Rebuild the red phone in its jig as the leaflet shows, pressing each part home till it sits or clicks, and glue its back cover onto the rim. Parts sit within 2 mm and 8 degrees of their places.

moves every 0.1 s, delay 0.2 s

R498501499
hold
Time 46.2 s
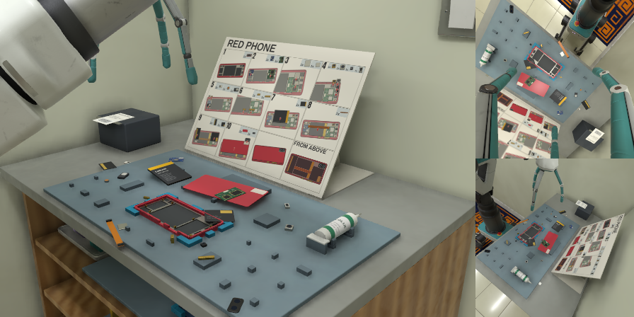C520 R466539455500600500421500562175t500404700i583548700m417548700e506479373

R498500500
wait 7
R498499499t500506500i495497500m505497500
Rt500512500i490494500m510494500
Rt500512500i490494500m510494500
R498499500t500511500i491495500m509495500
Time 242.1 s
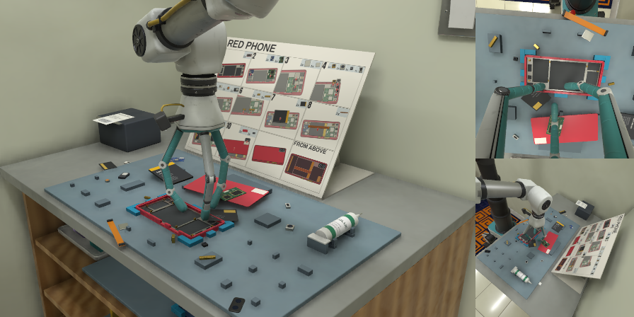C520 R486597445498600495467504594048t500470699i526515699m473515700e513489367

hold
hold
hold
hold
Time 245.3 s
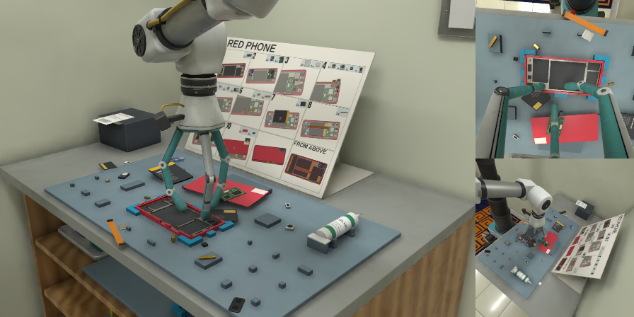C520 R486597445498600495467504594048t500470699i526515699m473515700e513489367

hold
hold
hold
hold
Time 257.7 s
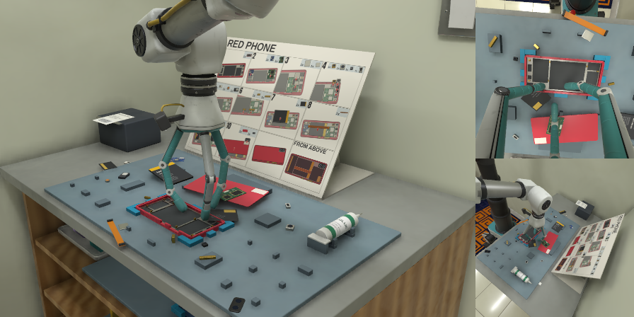C520 R486597445498600495467504594048t500470699i526515699m473515700e513489367

hold
hold
hold
hold
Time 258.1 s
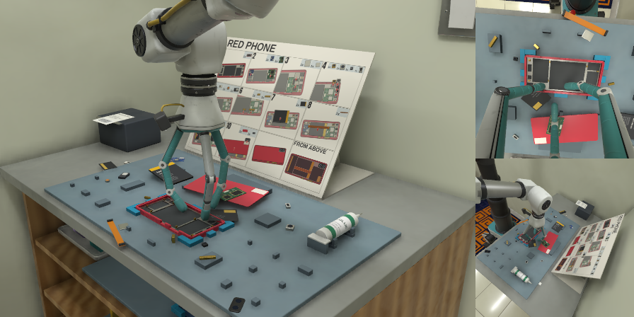C520 R486597445498600495467504594048t500470699i526515699m473515700e513489367

hold
hold
hold
hold
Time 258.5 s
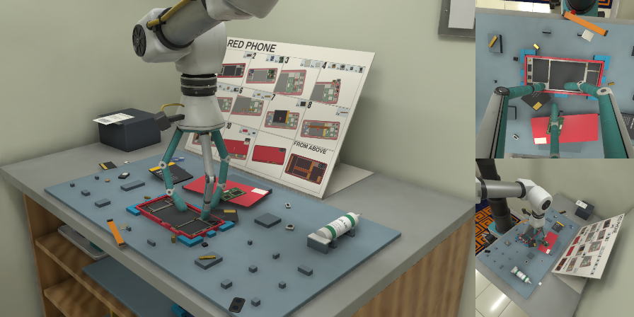C520 R486597445498600495467504594048t500470699i526515699m473515700e513489367

hold
hold
hold
hold
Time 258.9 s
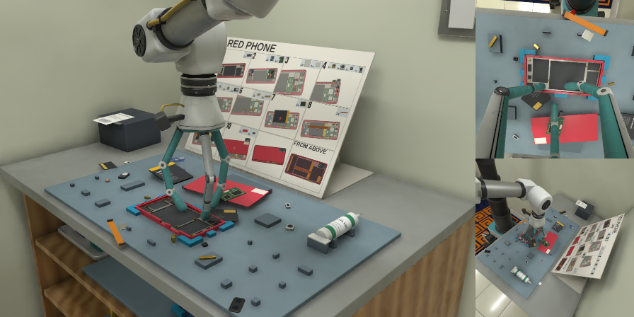C520 R486597445498600495467504594048t500470699i526515699m473515700e513489367

hold
hold
hold
hold
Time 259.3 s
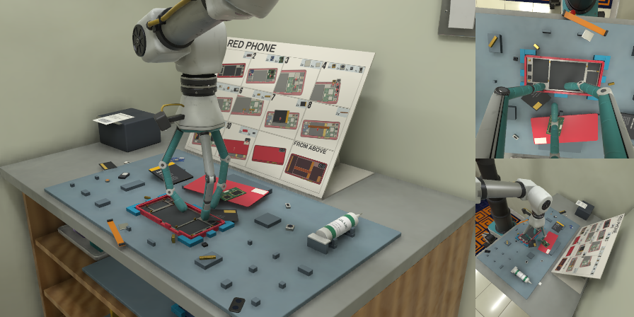C520 R486597445498600495467504594048t500470699i526515699m473515700e513489367

hold
hold
Rt500492503
hold
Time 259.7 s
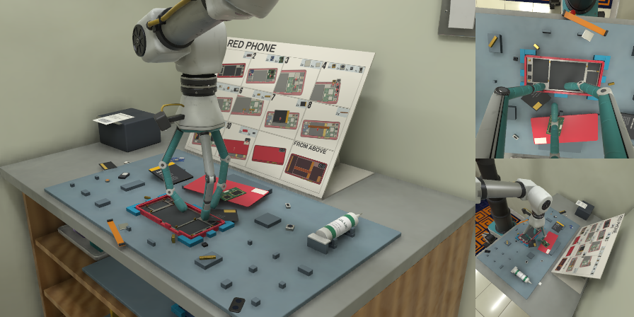C520 R486597445498600495467504594048t500470699i526515699m473515700e513489367

hold
hold
hold
hold
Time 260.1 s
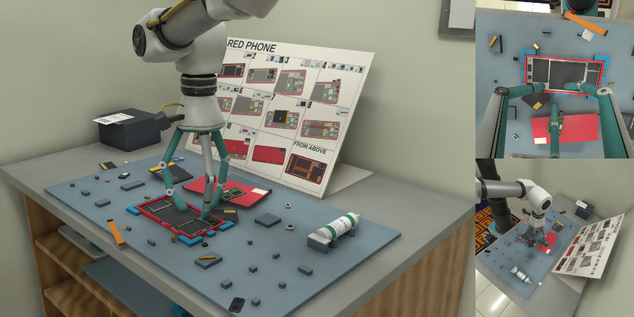C520 R486597445498600495467504594048t500470699i526515699m473515700e513489367

hold
hold
hold
hold
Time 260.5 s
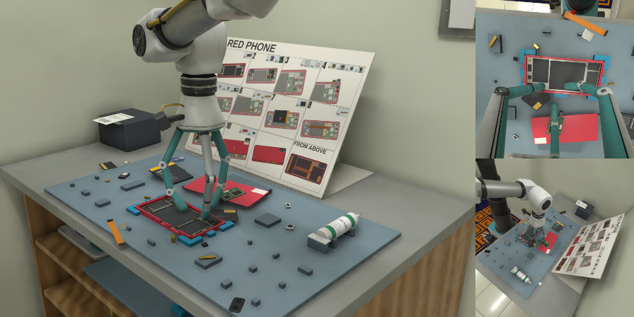C520 R486597445498600495467504594048t500470699i526515699m473515700e513489367

Rt500493503
hold
hold
hold
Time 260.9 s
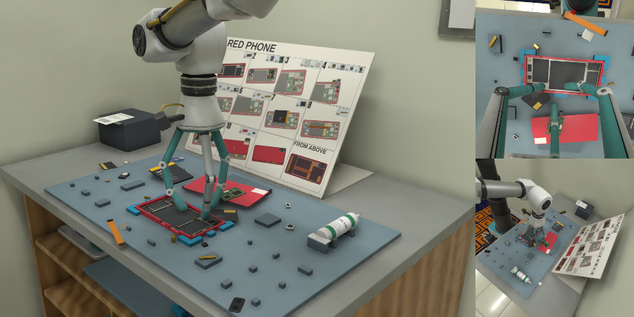C520 R486597445498600495467504594048t500470699i526515699m473515700e513489367

hold
hold
hold
hold
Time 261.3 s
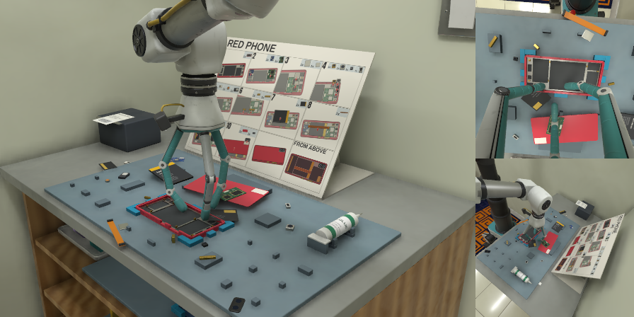C520 R486597445498600495467504594048t500470699i526515699m473515700e513489367

hold
hold
hold
hold
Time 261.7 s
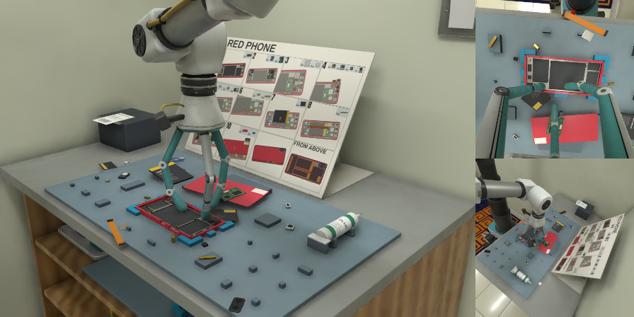C520 R486597445498600495467504594048t500470699i526515699m473515700e513489367

hold
hold
hold
hold
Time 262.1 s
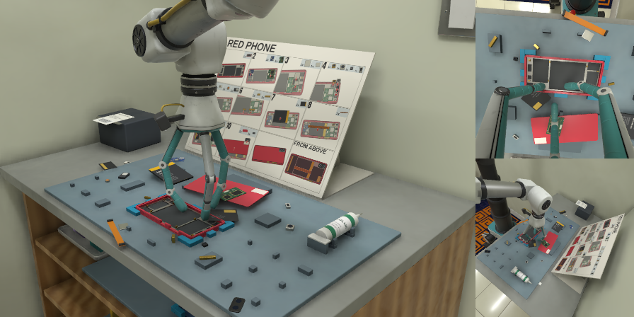C520 R486597445498600495467504594048t500470699i526515699m473515700e513489367

hold
hold
hold
hold
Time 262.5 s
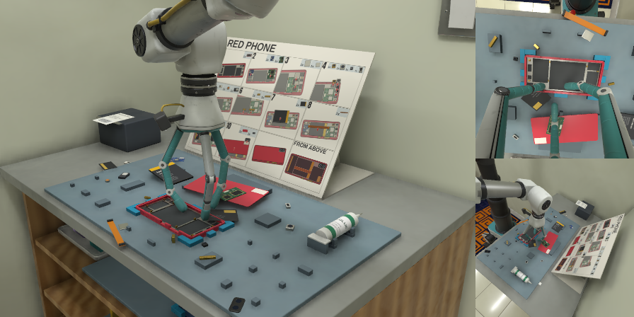C520 R486597445498600495467504594048t500470699i526515699m473515700e513489367

hold
hold
hold
hold
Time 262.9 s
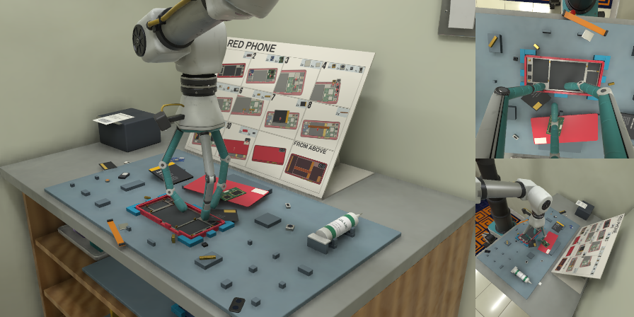C520 R486597445498600495467504594048t500470699i526515699m473515700e513489367

hold
hold
hold
hold
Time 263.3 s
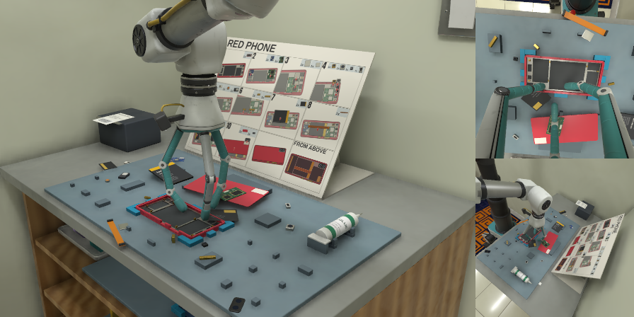C520 R486597445498600495467504594048t500470699i526515699m473515700e513489367

hold
hold
hold
hold
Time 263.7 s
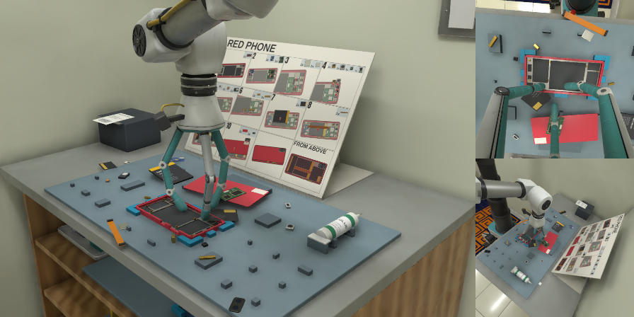C520 R486597445498600495467504594048t500470699i526515699m473515700e513489367

hold
hold
hold
hold
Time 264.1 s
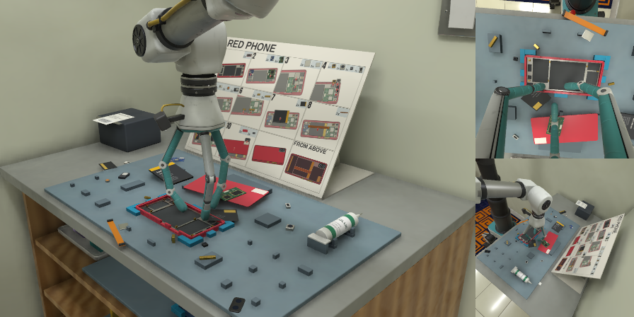C520 R486597445498600495467504594048t500470699i526515699m473515700e513489367

hold
hold
hold
hold
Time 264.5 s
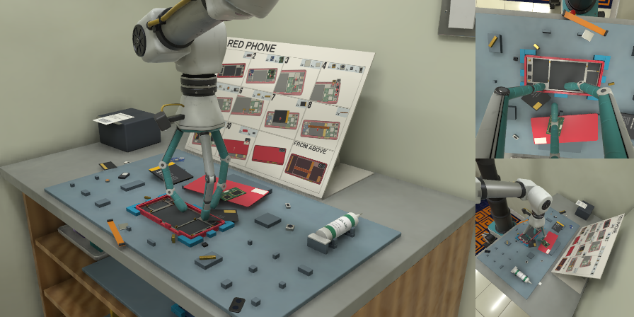C520 R486597445498600495467504594048t500470699i526515699m473515700e513489367

hold
hold
hold
hold
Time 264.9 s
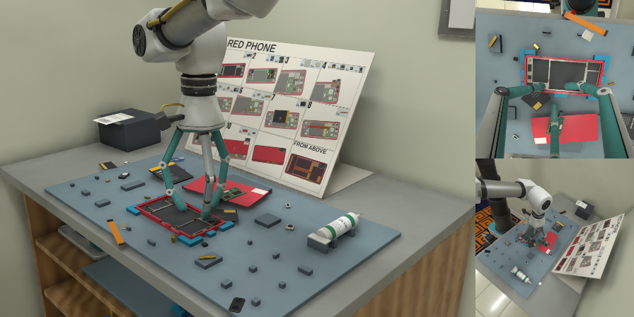C520 R486597445498600495467504594048t500470699i526515699m473515700e513489367

hold
hold
hold
Rt500492503
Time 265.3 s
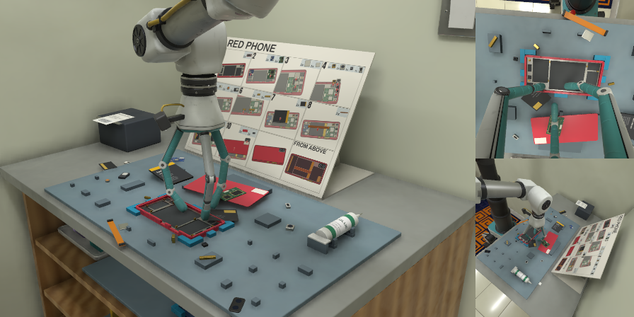C520 R486597445498600495467504594048t500470699i526515699m473515700e513489367

hold
hold
hold
hold
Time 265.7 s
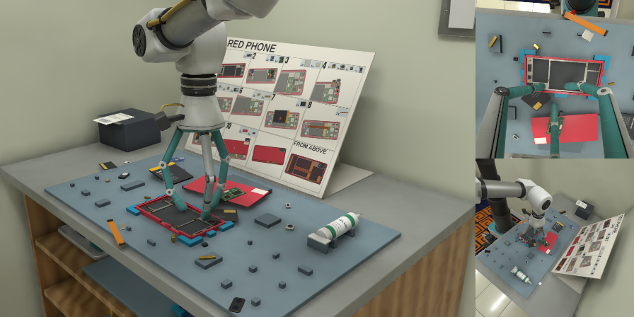C520 R486597445498600495467504594048t500470699i526515699m473515700e513489367

hold
hold
hold
hold
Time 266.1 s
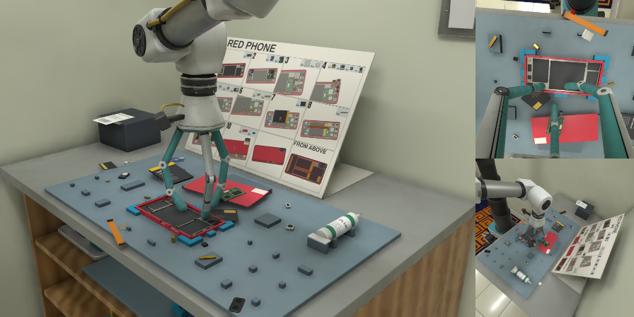C520 R486597445498600495467504594048t500470699i526515699m473515700e513489367

R504515497
Rt500493503
R504514497
hold
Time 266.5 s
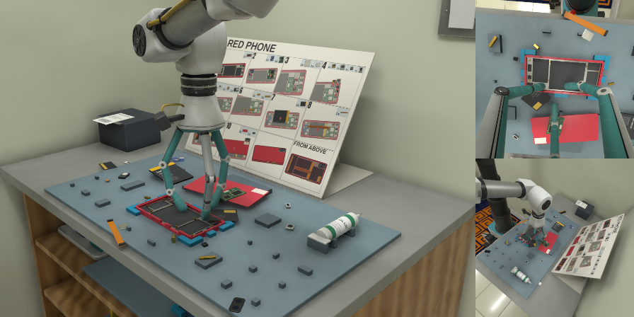C520 R486597445498600495467504594048t500470699i526515699m473515700e513489367

hold
hold
hold
hold
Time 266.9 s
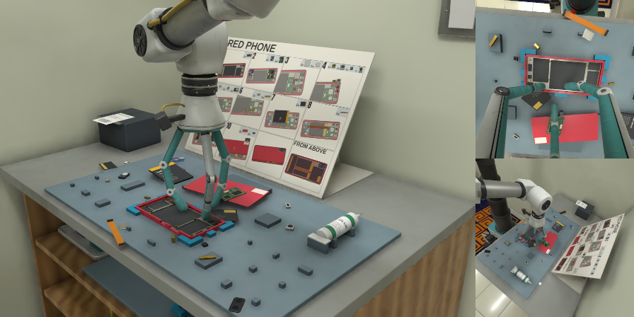C520 R486597445498600495467504594048t500470699i526515699m473515700e513489367

hold
hold
Rt500492503
hold
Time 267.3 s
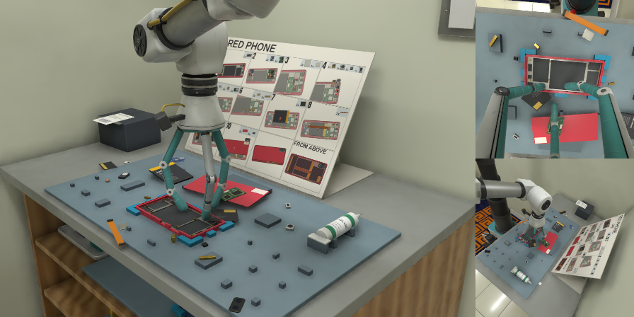C520 R486597445498600495467504594048t500470699i526515699m473515700e513489367

hold
R503513497
hold
hold
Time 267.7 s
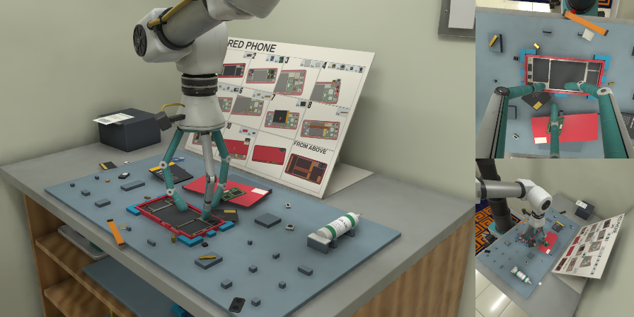C520 R486597445498600495467504594048t500470699i526515699m473515700e513489367

R503512497
hold
hold
R503511497
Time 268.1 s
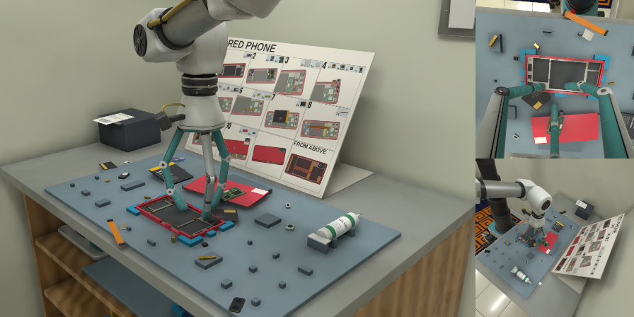C520 R486597445498600495467504594048t500470700i526515699m473515700e513489367

hold
hold
R503510497
hold
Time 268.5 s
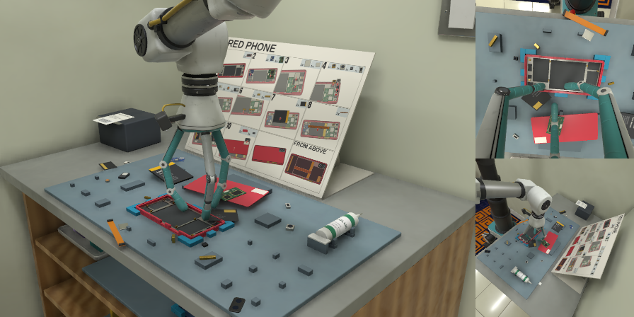C520 R486597445498600496467503594048t500470700i526515699m473515700e513489366

hold
hold
hold
hold
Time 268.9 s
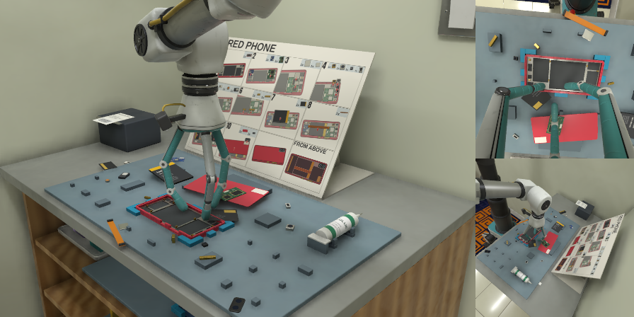C520 R486597445497600496467503594048t500470700i526515699m473515700e513489366

hold
Rt500492502
hold
hold
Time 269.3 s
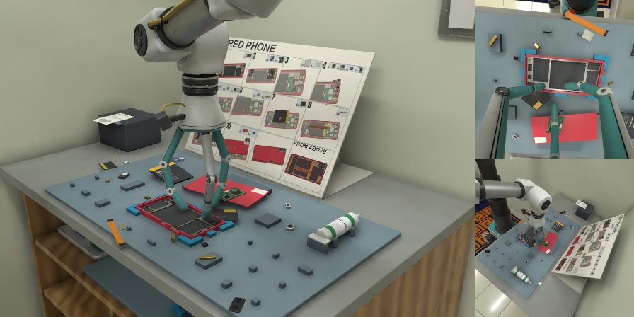C520 R486597445497600496467503594048t500470700i526515699m473515700e513489366

hold
hold
hold
hold
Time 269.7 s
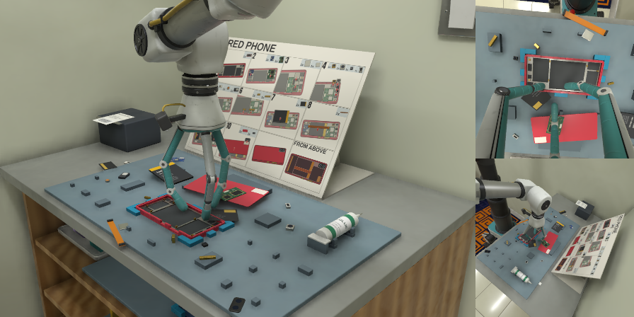C520 R486597445497600496467503594048t500470700i526515699m473515700e513489366

Rt500493501
hold
hold
hold
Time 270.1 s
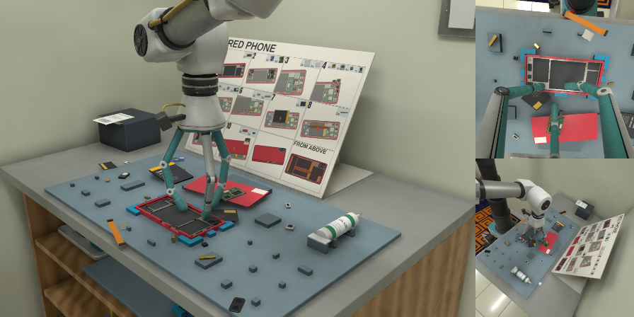C520 R486597445497600496467503594048t500470699i526515699m473515700e513489366

hold
Rt500493503
hold
hold
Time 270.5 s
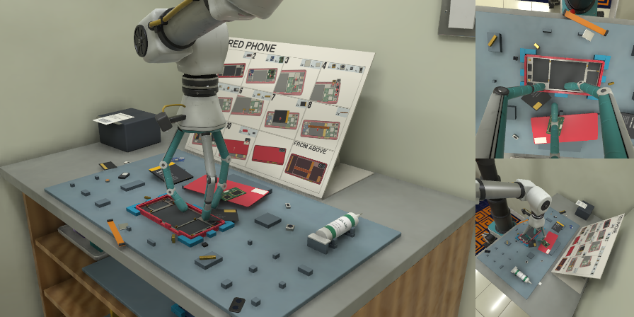C520 R486597445497600496467503594048t500470699i526515699m473515700e513489366

hold
hold
hold
hold
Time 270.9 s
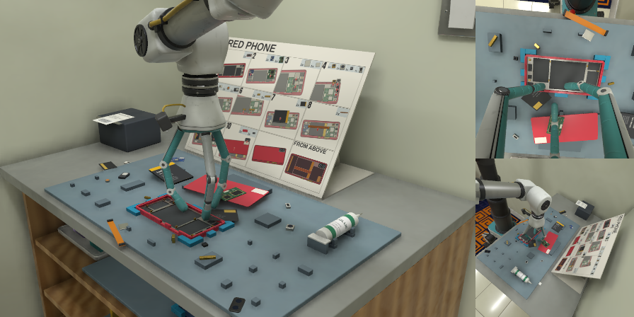C520 R486597445497600496467503594048t500470699i526515699m473515700e513489366

hold
hold
hold
Rt500492503
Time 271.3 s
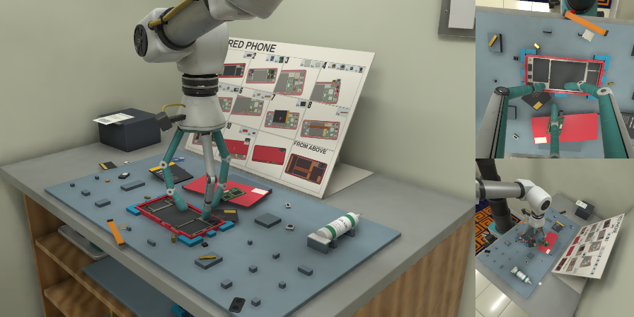C520 R486597445497600496467503594048t500470699i526515699m473515700e513489366

hold
hold
Rt500492502
hold
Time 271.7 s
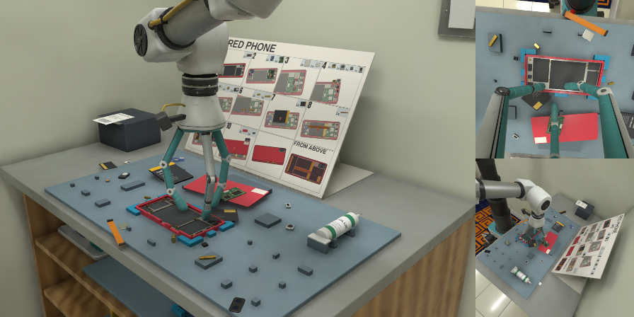C520 R486597445497600496467503594048t500470700i526515699m473515700e513489366

hold
hold
hold
hold
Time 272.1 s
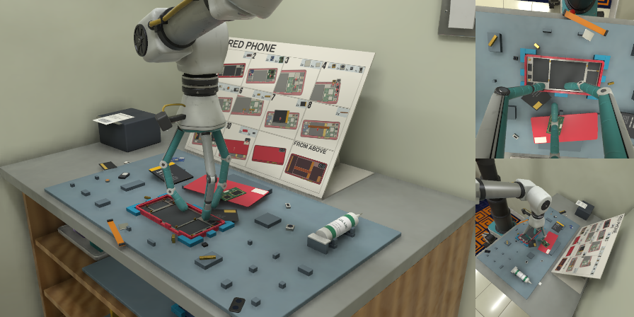C520 R486597445497600496467503594048t500470700i526515699m473515700e513489366

hold
hold
hold
hold
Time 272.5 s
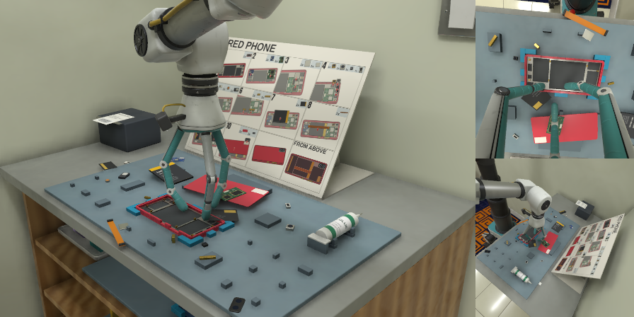C520 R486597445497600496467503594048t500470700i526515699m473515700e513489366

hold
hold
hold
hold
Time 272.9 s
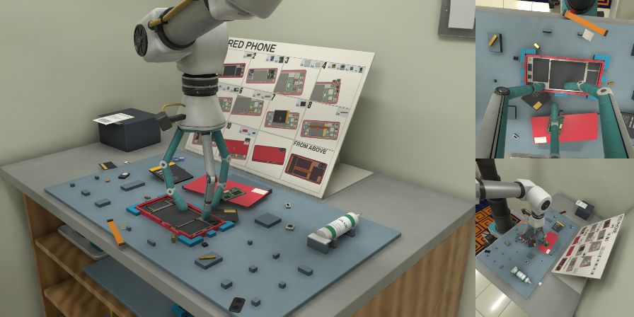C520 R486597445497600496467503594048t500470700i526515699m473515700e513489366

hold
Rt500493502
hold
hold
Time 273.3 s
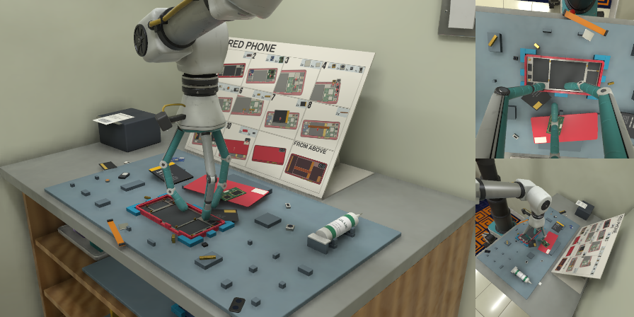C520 R486597445497600496467503594048t500470700i526515699m473515700e513489366

hold
hold
hold
hold
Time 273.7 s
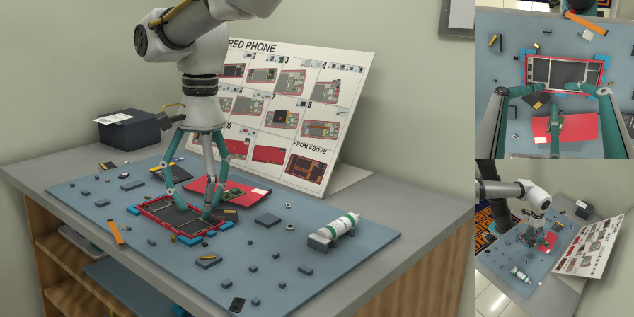C520 R486597445497600496467503594048t500470700i526515699m473515700e513489366

hold
hold
hold
hold
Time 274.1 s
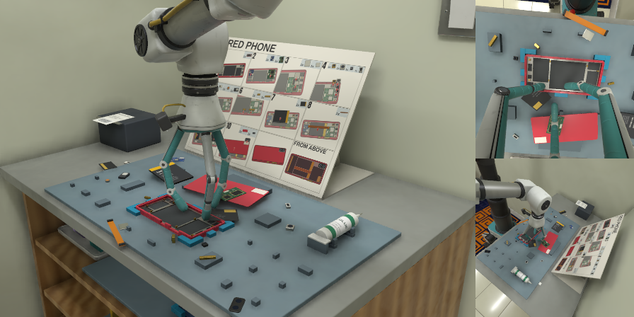C520 R486597445497600496467503594048t500470700i526515699m473515700e513489366

hold
hold
hold
hold
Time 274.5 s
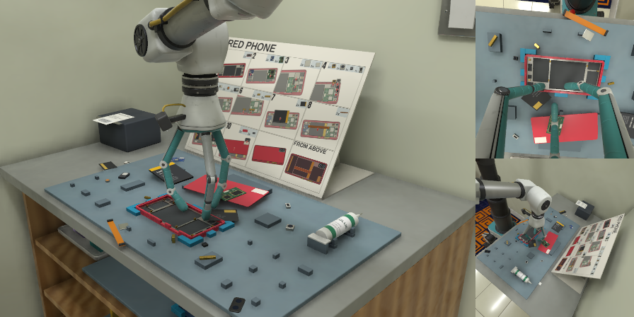C520 R486597445497600496467503594048t500470700i526515699m473515700e513489366

hold
hold
hold
hold
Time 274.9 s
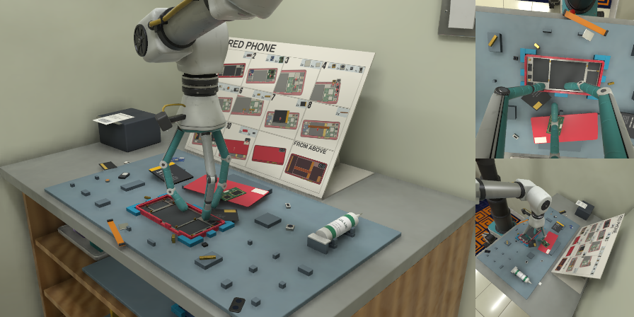C520 R486597445497600496467503594048t500470700i526515699m473515700e513489366

hold
hold
hold
hold
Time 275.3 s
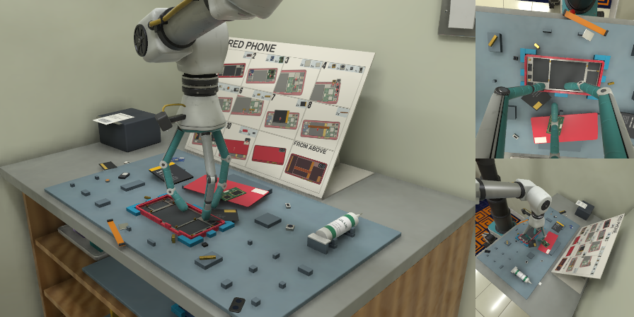C520 R486597445497600496467503594048t500470700i526515699m473515700e513489366

hold
hold
hold
hold
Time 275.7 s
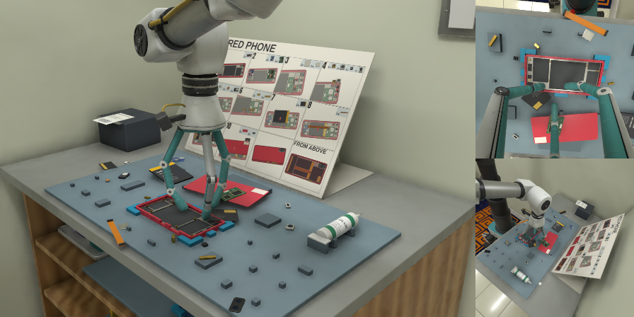C520 R486597445497600496467503594048t500470700i526515699m473515700e513489366

hold
hold
hold
hold
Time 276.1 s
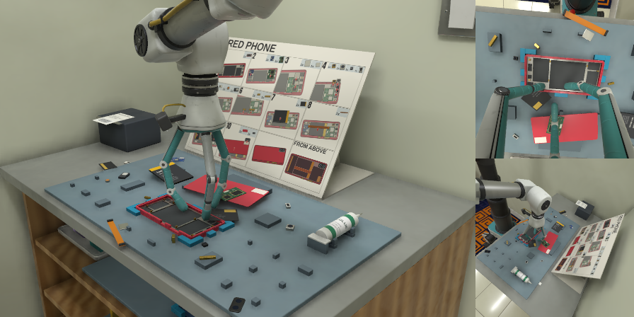C520 R486597445497600496467503594048t500470700i526515699m473515700e513489366

hold
hold
hold
hold
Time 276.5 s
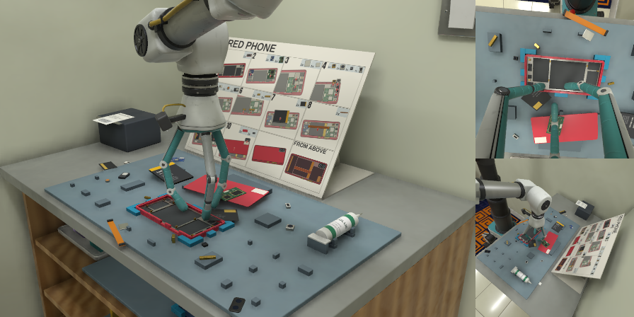C520 R486597445497600496467503594048t500470700i526515699m473515700e513489366

hold
hold
hold
hold
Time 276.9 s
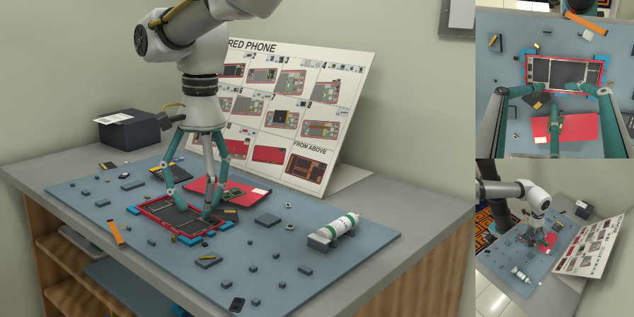C520 R486597445497600496467503594048t500470700i526515699m473515700e513489366

Rt500493501
hold
Rt500493502
hold
